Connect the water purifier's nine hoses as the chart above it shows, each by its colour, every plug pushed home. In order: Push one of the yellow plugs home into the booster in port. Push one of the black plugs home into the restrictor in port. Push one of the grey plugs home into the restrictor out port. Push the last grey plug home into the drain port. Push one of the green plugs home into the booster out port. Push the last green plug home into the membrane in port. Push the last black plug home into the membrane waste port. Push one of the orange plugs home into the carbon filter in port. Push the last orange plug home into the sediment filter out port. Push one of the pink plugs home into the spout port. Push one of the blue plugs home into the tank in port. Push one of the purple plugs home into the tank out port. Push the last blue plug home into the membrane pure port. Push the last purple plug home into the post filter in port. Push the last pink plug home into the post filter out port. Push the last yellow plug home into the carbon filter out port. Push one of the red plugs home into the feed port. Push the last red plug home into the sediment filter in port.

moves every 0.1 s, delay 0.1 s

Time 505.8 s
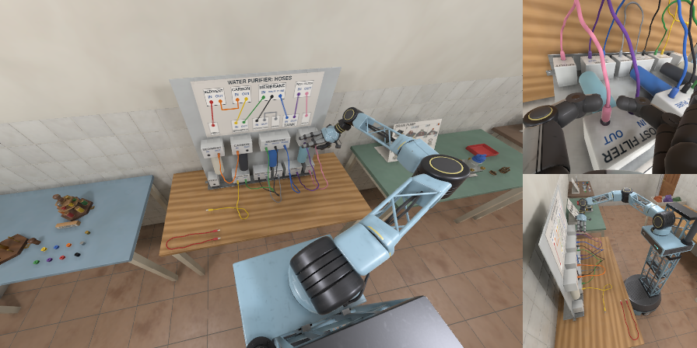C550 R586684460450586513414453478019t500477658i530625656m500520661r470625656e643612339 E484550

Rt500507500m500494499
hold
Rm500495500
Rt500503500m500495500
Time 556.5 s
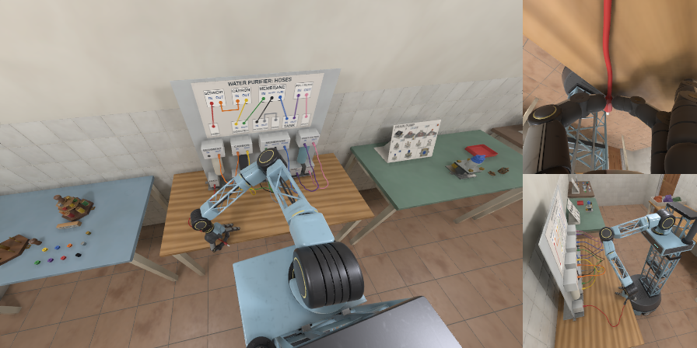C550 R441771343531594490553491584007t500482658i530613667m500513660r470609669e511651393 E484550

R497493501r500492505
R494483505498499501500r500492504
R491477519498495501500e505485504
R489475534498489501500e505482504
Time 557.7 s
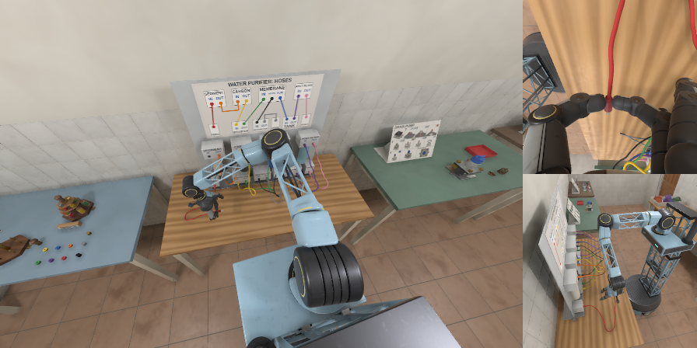C550 R430737380526597504482501598007t500482658i530608670m500513660r470594676e516627396 E484550

R490451525496466500500e506470499
R490452528497465500500e506471498
R489452529496466500500e507473498
R488452528496467499500e506477498
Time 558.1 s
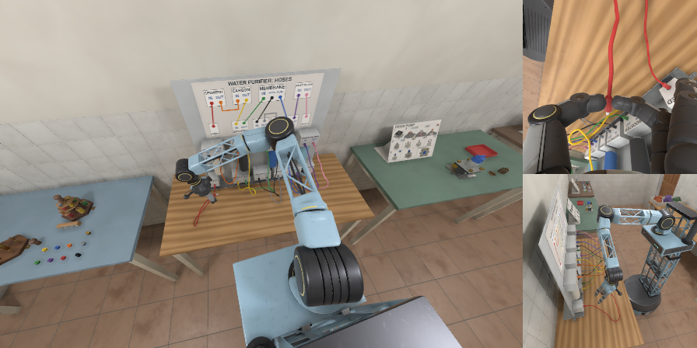C550 R426717390522597510440505579007t500482658i530608670m500513660r470594676e519612396 E484550

R489454528497468499500e505477497
R492457528497468499500e507479497
R496460530497468499500e510483498
R500464532498468499500e513486499
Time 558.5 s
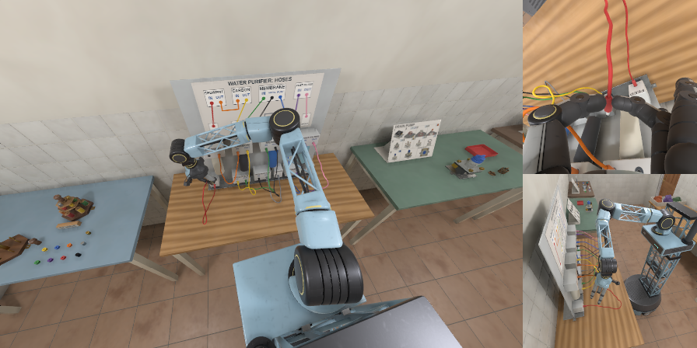C550 R421694404516598515407510534007t500482658i530608670m500513660r470594676e522602395 E484550

R502470537498469499500e514489499
R502475541498471499500e512495500
R501484541499477499500e506501501
R499495535500487500500e500503501
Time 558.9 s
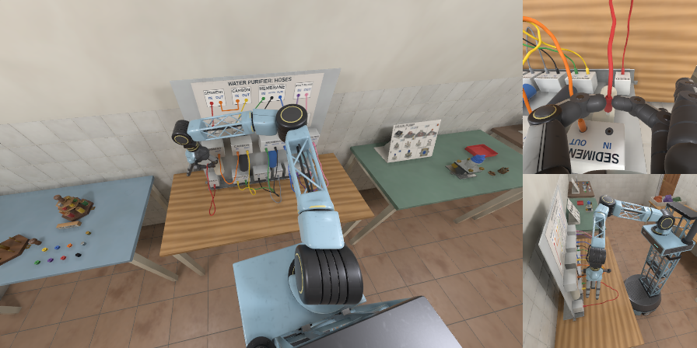C550 R422683418510598517401512494007t500482658i530608670m500513660r470594676e528598395 E484550

R497503523e496505501
R498503510501499500500
hold
hold
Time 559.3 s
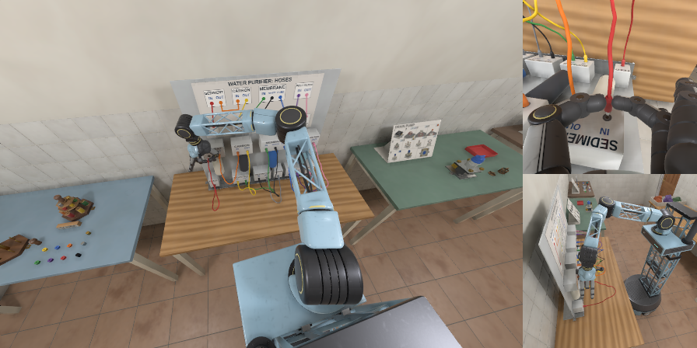C550 R421682429509598518402512482007t500482658i530608670m500513660r470594676e528600395 E484550

hold
hold
hold
hold
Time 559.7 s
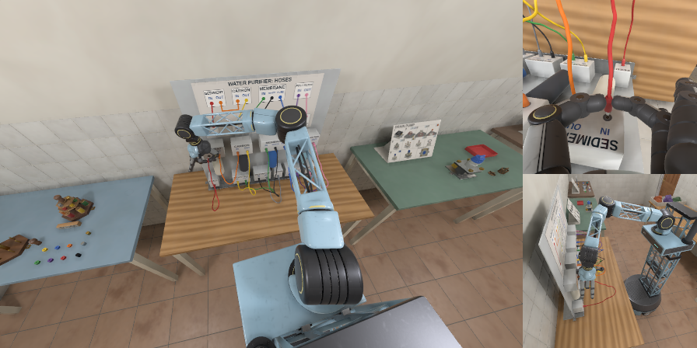C550 R421682429509598518402512482007t500482658i530608670m500513660r470594676e528600395 E484550

hold
hold
hold
hold
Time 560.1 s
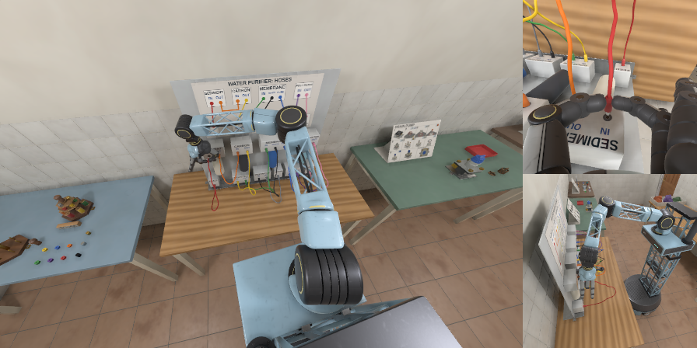C550 R421682429509598518402512482007t500482658i530608670m500513660r470594676e528600395 E484550

hold
hold
hold
hold
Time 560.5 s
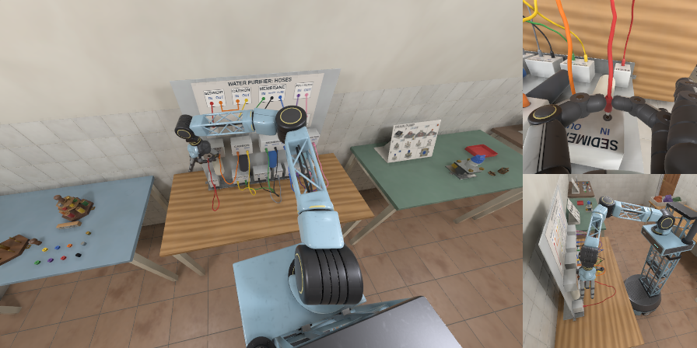C550 R421682429509598518402512482007t500482658i530608670m500513660r470594676e528600395 E484550

hold
hold
hold
hold
hold
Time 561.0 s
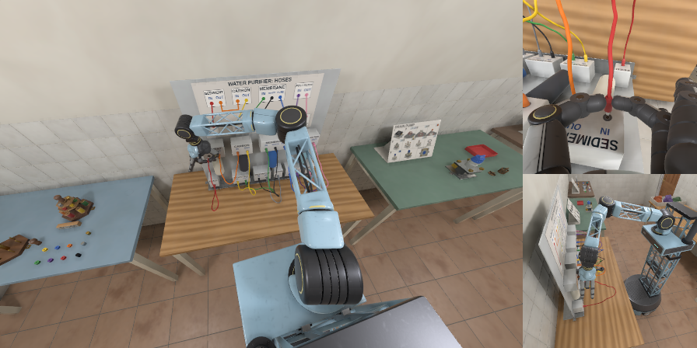C550 R421682429509598518402512482007t500482658i530608670m500513660r470594676e528600395 E484550

hold
hold
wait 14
R500501502502500500500
R500503504505499501500
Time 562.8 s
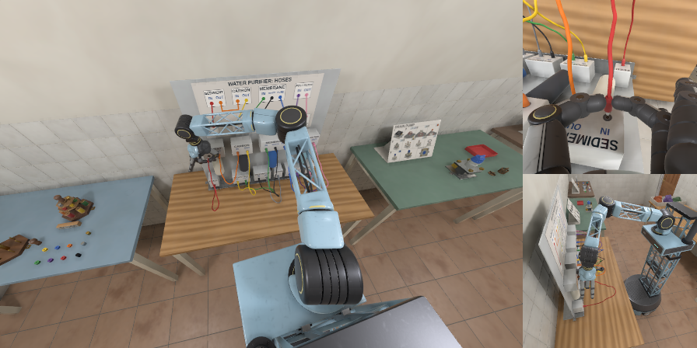C550 R421682429509598518402512482007t500482658i530608670m500513660r470594676e528600395 E484550

R500504504506498501500
R500503503505499501500
R500502502503499501500
hold
